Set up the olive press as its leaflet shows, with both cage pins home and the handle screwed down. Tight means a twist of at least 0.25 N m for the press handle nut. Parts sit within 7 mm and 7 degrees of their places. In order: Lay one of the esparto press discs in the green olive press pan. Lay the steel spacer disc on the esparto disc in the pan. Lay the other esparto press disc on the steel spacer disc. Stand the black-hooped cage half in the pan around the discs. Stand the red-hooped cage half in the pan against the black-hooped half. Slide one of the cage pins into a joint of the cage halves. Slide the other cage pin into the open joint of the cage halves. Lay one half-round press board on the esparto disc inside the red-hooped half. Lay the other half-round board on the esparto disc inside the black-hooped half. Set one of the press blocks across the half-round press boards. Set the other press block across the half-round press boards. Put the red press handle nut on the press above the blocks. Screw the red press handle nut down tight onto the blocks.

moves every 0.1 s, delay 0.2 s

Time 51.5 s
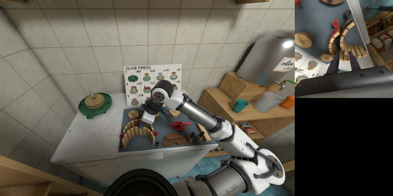C541 R492605321466594508475500403031e581587272 E492541

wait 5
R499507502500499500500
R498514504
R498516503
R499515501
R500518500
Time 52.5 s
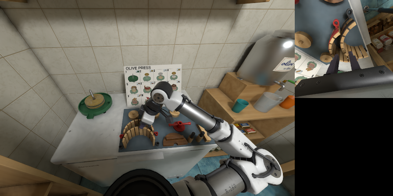C541 R491609322466594508476500403031e581589272 E492541

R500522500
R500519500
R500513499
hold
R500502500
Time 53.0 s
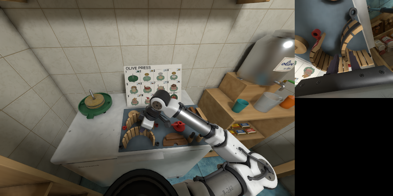C541 R491617322466594508476500403031e581595270 E492541

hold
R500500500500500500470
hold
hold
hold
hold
